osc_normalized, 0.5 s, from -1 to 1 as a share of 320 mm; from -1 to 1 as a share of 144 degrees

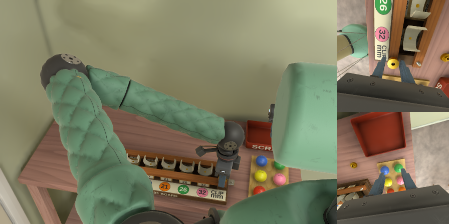R 669 -214 143, 0 0 -100, -26 -97 0, 44. L 555 4 65, 0 0 -100, 93 -36 0, 37. Base. Camera -148 223 1022, 74 -4 -67, -6 -100 -1

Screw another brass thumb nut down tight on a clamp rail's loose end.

[0.000, 0.000, 0.000, 0.000, 0.000, 0.000, 0.20, 0.000, 0.001, 0.001, -0.001, -0.001, 0.416, 0.32, 0.000, 0.000, 0.000]
